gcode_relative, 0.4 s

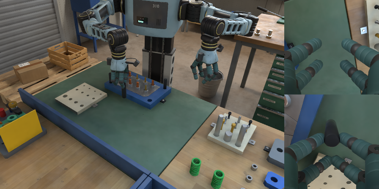R 524 -2 995, 0 -1 -100, 99 16 0, 16, tips 18 -16 131, 19 17 131, -19 6 128, -19 -6 127. L 459 359 1067, 0 0 -100, 55 83 0, 27, tips 18 21 131, 19 -22 131, -19 -21 131, -19 21 131. Base. Camera 1346 405 1570, -77 -28 -57, -35 94 1

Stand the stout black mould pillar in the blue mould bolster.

T1 G91 G1 X-27.3 Y87.2 Z-0.9 A0.0 B0.2 C-19.3 S1.5
T2 G91 G1 X-0.1 Y0.4 Z-0.1 A0.0 B0.0 C0.0 S27.2
